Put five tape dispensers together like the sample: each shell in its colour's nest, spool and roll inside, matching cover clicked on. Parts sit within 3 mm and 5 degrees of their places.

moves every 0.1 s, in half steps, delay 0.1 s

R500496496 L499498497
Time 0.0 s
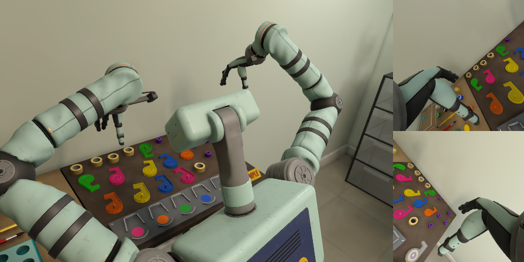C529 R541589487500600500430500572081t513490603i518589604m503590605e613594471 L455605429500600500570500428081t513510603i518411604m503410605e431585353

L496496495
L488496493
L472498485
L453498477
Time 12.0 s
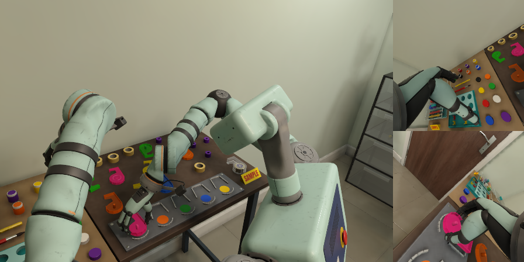C529 R475662404500600500421500439044t512511605i517568606m503567605e531601480 L442607389500600500589500454081t513510603i518411604m503410605e467598312

R502504504500502500500
R502506504
R503506502
R503506499
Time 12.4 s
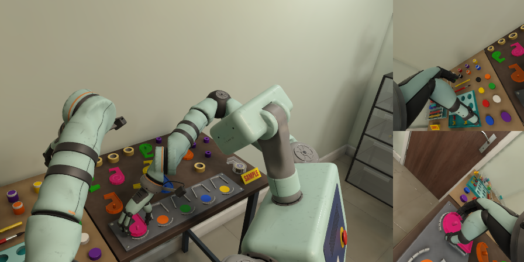C529 R475664405500600500421500439044t512511605i517568606m503567605e531602480 L442607389500600500589500454081t513510603i518411604m503410605e467598312

R503506499t500513498i500491499m501495499
R503506499t500504500i500497500m500498500
R503504499t500499500i500501500m500501500
R502502501t500499500i500502500m500502500
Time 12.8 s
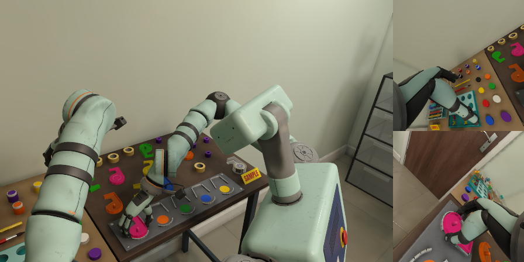C529 R475666404500600500420500439046t512509605i518569606m503567605e530603480 L442607389500600500589500454081t513510603i518411604m503410605e467598312

Rt500499500i500503500m500503500
Rt500499500i500503500m500503500
Rt500495500i500506500m500506500
Ri500507500m500507500
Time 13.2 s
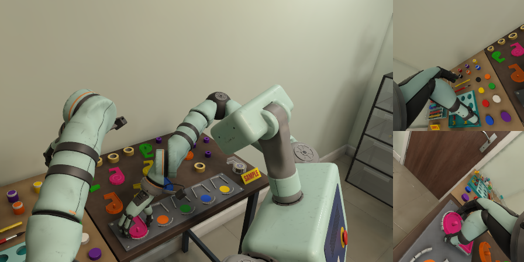C529 R475666405500600500421500439051t512507605i518571606m503570605e530603480 L442607389500600500589500454081t513510603i518411604m503410605e467598312

R503500499t501495500i500507500m500506500
Rt501495499i500507499m500506500
R503492499i500505499m500505500
R503480499t500498500i500502500
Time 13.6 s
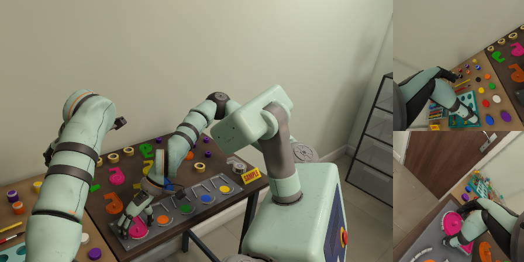C529 R475666405500600500420500439062t513502604i518578605m503576605e530603480 L442607389500600500589500454081t513510603i518411604m503410605e467598312

R503468499t500501500i500497500m500500501
R502462501m500498500
R496458510m500497500
R485460519
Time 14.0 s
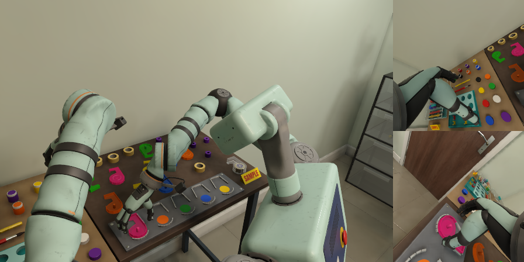C529 R475659405500600500421500439062t513502604i518577605m503577605e531600480 L442607389500600500589500454081t513510603i518411604m503410605e467598312

R470470536
R456480550
R443492563
R438502572
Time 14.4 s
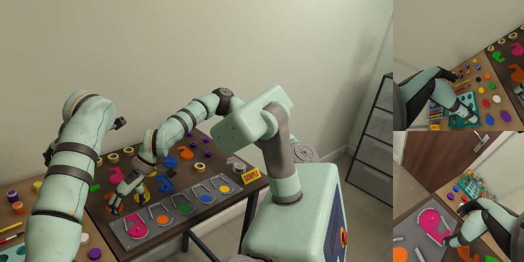C529 R465654415500600500421500439061t513503604i518576605m503576605e533602483 L442607389500600500589500454081t513510603i518411604m503410605e467598312

R445510565
R455514552
R470516536
R484516521
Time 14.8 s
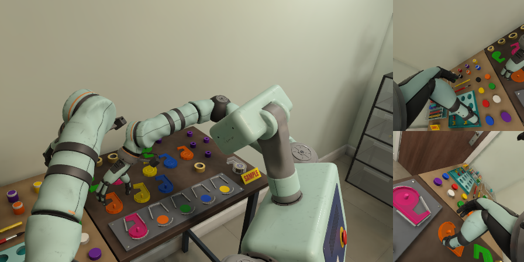C529 R454657427501600500421500439061t513503604i518576605m503576605e532609484 L442607389500600500589500454081t513510603i518411604m503410605e467598312

R495512508
R499508502
R503502499
hold
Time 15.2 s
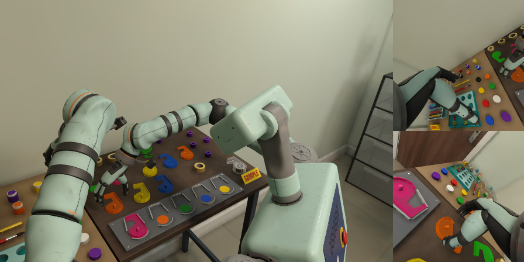C529 R453660428500600500421500439061t513503604i518576605m503576605e531611485 L442607389500600500589500454081t513510603i518411604m503410605e467598312

hold
hold
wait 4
R503512502e497506498
R503526502t500505500i500496500m500497500
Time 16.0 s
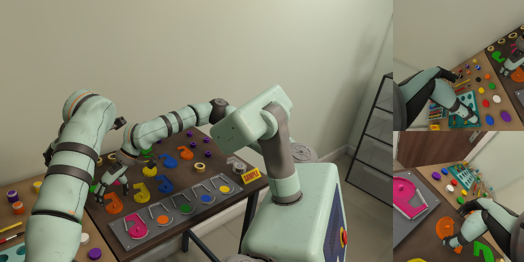C529 R453660428500600500421500439061t513503604i518576605m503576605e531611485 L442607389500600500589500454081t513510603i518411604m503410605e467598312

R502530501t500507500i500493500m500491500
R502528501m500490500
R502516501t500506500i500494500m500495500
R503506499t500501500i500498500
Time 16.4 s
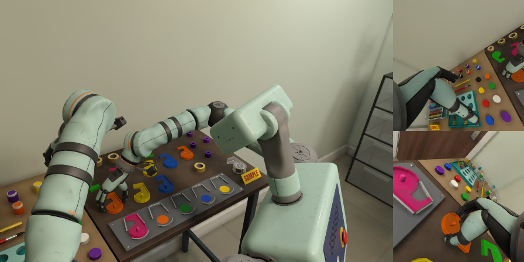C529 R453667429500600500421500439048t513508604i518570605m503568605e531613485 L442607389500600500589500454081t513510603i518411604m503410605e467598312

Rt500507500i500496500m500499500
Rt501513499i500493500m500497499
Rt501518498i500490499m500495499
hold
Rt501517498i499488499m500493499
hold
